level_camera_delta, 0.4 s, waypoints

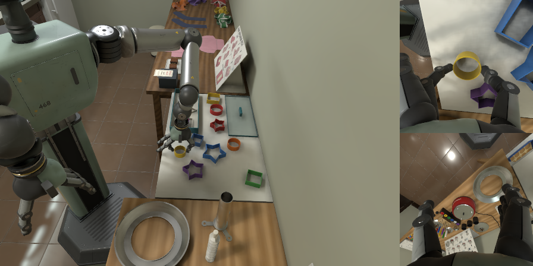R -310 540 287, 0 100 0, 62 0 79, 126, tips 0 -75 145, 23 74 147, 0 74 147, -23 74 147. L -52 859 754, -5 100 -1, 100 5 -1, 52, tips 0 37 145, 23 -101 131, 0 -33 147, -23 -99 133. Base. Camera 896, 3 70 71, 100 -5 0

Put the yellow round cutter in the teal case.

R500500500500500500500 L503443521501500500485t500497499i500504504m500505499r500501500 B500500499
